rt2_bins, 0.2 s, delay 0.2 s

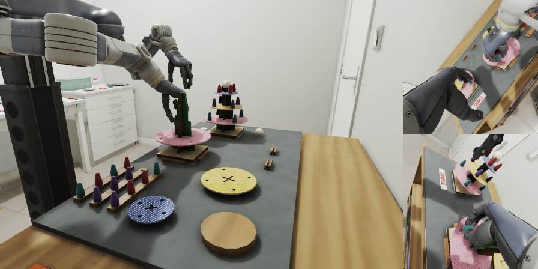R 405 148 121, 13 -11 -99, 64 77 0, 11, tips 15 33 125, 24 59 126, 6 59 126, -10 40 64, -21 40 57. L 334 308 219, 0 0 -100, -94 33 0, 81, tips 15 1 124, 23 -95 125, 6 -95 125, -10 -41 66, -22 -39 59. Base. Camera 822 -595 326, -38 88 -30, 92 39 0

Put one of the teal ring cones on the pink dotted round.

0 128 128 126 128 128 128 236 128 128 128 128 128 128 128 128 128 128 128 128 128 128 128 128 128 128 128 128 128 40 128 128 128 128 128 128 128 128 128 128 128 128 128 128 128 128 128 128
